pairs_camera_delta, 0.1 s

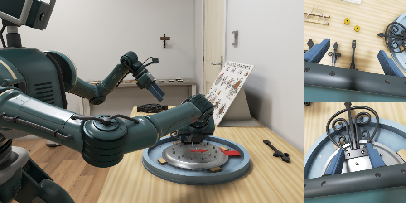R 135 127 874, 2 53 85, 100 -2 -1, 51. L 38 -24 1120, 66 74 9, -10 20 -97, 110. Base. Camera 1148, -3 -98 -20

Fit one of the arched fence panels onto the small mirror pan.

R: position x=+0 y=+1 z=+0 grip=+15 | L: position x=+0 y=+0 z=+0 | base forward=+0 left=+0 turn_left=+0.0
